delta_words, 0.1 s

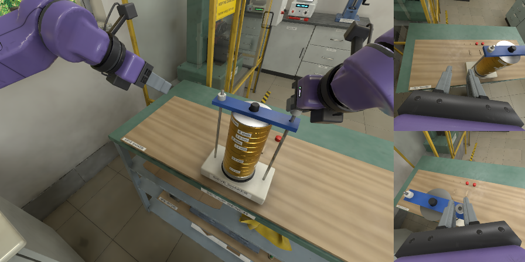R 221 228 321, 8 71 70, 99 0 -10, 21. L -93 220 398, 50 71 50, 71 0 -71, 36. Base. Camera 1434, 0 69 72, 100 0 0

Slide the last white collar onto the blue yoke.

R down 20 tipaway 0 close 21 L right 0 B500500500
